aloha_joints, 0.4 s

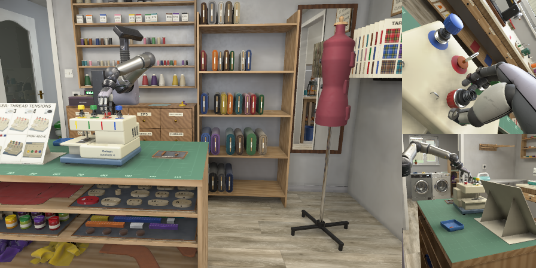R joints 124 17 -90 107 85 -39 -40, 172 -626 231, 0 0 -100, -8 -100 0, 39, tips 12 14 105, 20 65 106, 5 65 105, -9 34 56. Torso joints 792. Base. Camera 722 -1871 388, -7 98 -21, 100 8 0
[2.169, 0.302, -1.564, 1.876, 1.483, -0.680, -0.696, 0.48, 0.012, 0.014, 0.105, 0.020, 0.065, 0.106, 0.005, 0.065, 0.105, -0.009, 0.034, 0.056, 0.792, 0.000, 0.000, 0.000]

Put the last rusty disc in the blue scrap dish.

[2.174, 0.274, -1.673, 1.819, 1.372, -0.793, -0.594, 0.48, 0.012, 0.013, 0.105, 0.020, 0.065, 0.106, 0.005, 0.065, 0.105, -0.009, 0.034, 0.055, 0.792, 0.000, 0.000, 0.000]
